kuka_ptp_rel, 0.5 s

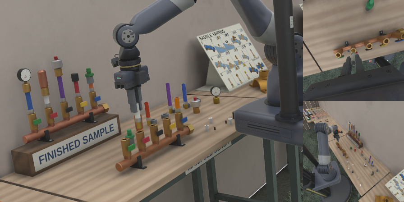R joints -67 42 73 0 66 52, 265 472 182, 0 -1 -100, 25 -97 1, 14. Torso joints 507. Base. Camera -971 1297 562, 79 -57 -24, -60 -79 -13

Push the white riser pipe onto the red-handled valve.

PTP_REL {A1 0.13, A2 0.01, A3 0.15, A4 0.00, A5 -0.15, A6 -0.13}
GRIP(0.1)
